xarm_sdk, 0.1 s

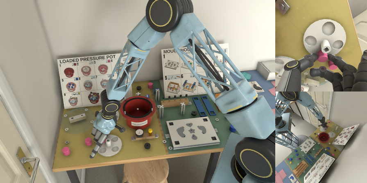R 736 -11 37, 26 6 -96, -1 100 6, 29, tips 0 -22 175, 30 127 155, 0 30 178, -30 -20 143. Camera 137 536 974, 43 -64 -64, -85 -53 -4
arm.set_servo_cartesian([736.0, -11.0, 36.6, 176.6, 14.9, 179.9])
arm.set_gripper_position(164)
arm.move_thumb(0.0, -22.4, 175.0)
arm.move_index(30.3, 126.5, 155.3)
arm.move_middle(0.0, 30.3, 178.4)
arm.move_ring(-30.3, -20.1, 143.3)

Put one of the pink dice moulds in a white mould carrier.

arm.set_servo_cartesian([736.1, -11.0, 36.4, 176.7, 14.9, 179.9])
arm.set_gripper_position(254)
arm.move_thumb(0.0, -35.4, 175.0)
arm.move_middle(0.0, 35.3, 178.4)
arm.move_ring(-30.3, -20.0, 142.5)
